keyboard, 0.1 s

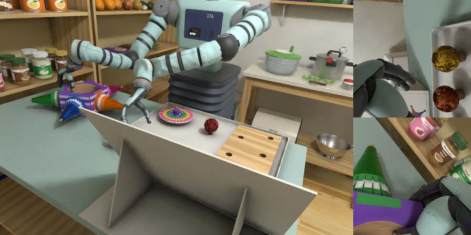R -459 393 995, 0 100 0, -92 0 39, 35, tips 13 15 104, 18 63 105, 3 63 105. L -100 382 690, 43 74 -51, 77 0 63, 59, tips 12 -3 104, 18 -75 105, 3 -75 105. Base. Camera 470, 3 45 89, 100 -6 0

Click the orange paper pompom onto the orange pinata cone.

R> x15 L> d2 f6 s1 x12
